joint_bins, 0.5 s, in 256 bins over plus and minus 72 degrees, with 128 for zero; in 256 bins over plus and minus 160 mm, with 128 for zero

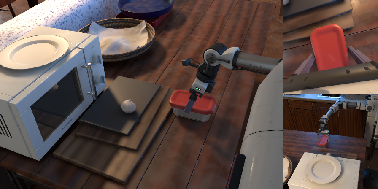R joints 1 91 -94 79 -84 68 -12, 702 447 845, -1 31 -95, 100 0 -1, 110. Torso joints 594. Camera -158 212 1561, 70 37 -61, 42 -91 -6

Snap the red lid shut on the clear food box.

129 132 131 130 131 131 129 255 128
